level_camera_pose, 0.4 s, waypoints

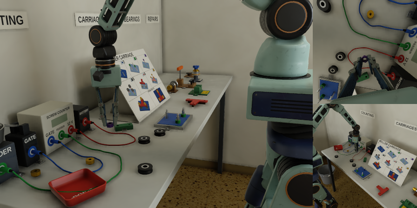R -168 320 935, 0 100 1, -99 0 -14, 21. Base. Camera 1206, -1 28 96, 100 3 0
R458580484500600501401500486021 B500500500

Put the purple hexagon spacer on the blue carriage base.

R462573488500600500404500471013
